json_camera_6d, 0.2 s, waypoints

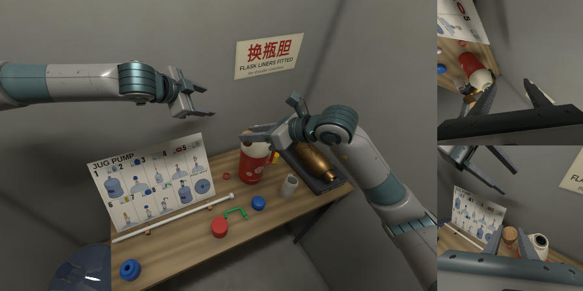R 95 -37 601, -59 2 80, 69 -51 52, 40. L -40 -148 615, 51 -5 86, -33 -93 14, 76. Base. Camera 766, 0 -70 -71
{"right": {"position": [0.095, -0.037, 0.601], "rotation": [-0.420, -0.858, -0.295, 0.685, -0.513, 0.517], "gripper": 0.040}, "left": {"position": [-0.040, -0.148, 0.615], "rotation": [-0.793, 0.355, 0.494, -0.330, -0.934, 0.141], "gripper": 0.076}, "base": [0.000, 0.000, 0.000]}

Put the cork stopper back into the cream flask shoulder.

{"right": {"position": [0.133, -0.082, 0.648], "rotation": [-0.365, -0.893, -0.265, 0.775, -0.449, 0.445], "gripper": 0.000}, "left": {"position": [-0.040, -0.148, 0.615], "rotation": [-0.793, 0.355, 0.495, -0.330, -0.934, 0.141], "gripper": 0.076}, "base": [0.000, 0.000, 0.000]}
